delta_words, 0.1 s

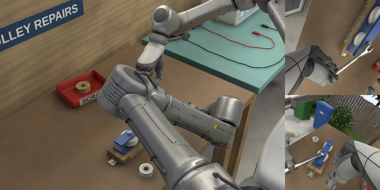R 41 729 981, 7 99 -13, -62 -6 -78, 10, tips 17 32 122, 18 70 124, 7 47 80, -11 44 71. L 144 780 933, -42 9 90, 4 -99 12, 0, tips 17 -41 134, 26 -58 136, 7 -57 136, -11 -46 60. Base. Camera 861, 0 61 79, 100 -1 0

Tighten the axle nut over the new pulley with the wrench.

R right 0t500499500i500500500m500500500r500500500 L left 3 up 7 near 2 tipaway 3 cw 1 tipleft 3 close 1t500490497i497507498m500503499r500500500 B500500500
